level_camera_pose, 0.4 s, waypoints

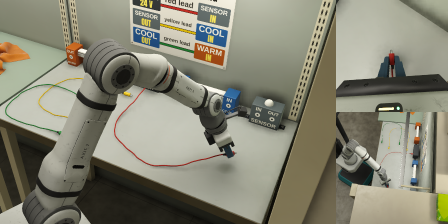R 227 861 906, 41 91 8, 22 -1 -98, 12. Camera 917, 2 61 79, 100 -4 0
R557715477541591508522499402012

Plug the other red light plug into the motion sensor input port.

R570714497531591529569499428000
